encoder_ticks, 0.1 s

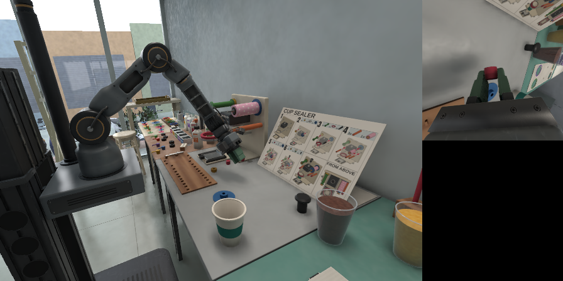R joints 0 44 104 -73 36 40, 568 -109 104, 29 -56 -78, 27 -73 63, 21. Torso joints 510. Base. Camera 151 -766 452, 39 87 -32, 90 -43 -7
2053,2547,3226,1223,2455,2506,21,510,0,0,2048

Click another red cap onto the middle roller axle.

1991,2507,3262,1135,2449,2681,12,510,0,0,2048
